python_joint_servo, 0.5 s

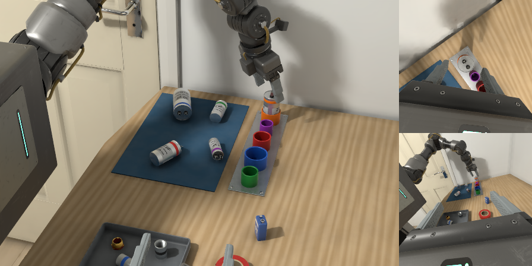R joints 50 39 -31 114 -53 28 -108, 466 -74 213, -10 99 -7, 99 10 -4, 110. L joints -31 127 10 105 -52 5 -12, 492 579 100, 24 22 -95, 66 -75 0, 76. Torso joints 603. Camera 633 -649 847, -20 79 -58, 97 25 0
right.servo_j([0.873, 0.676, -0.548, 1.992, -0.927, 0.489, -1.890])
right.gripper.move(0.110)
left.servo_j([-0.536, 2.220, 0.170, 1.829, -0.912, 0.091, -0.214])
left.gripper.move(0.076)
torso.move(0.603)

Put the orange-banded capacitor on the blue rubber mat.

right.servo_j([0.873, 0.676, -0.549, 1.991, -0.927, 0.489, -1.891])
left.servo_j([-0.652, 2.199, 0.184, 1.774, -0.834, 0.049, -0.235])
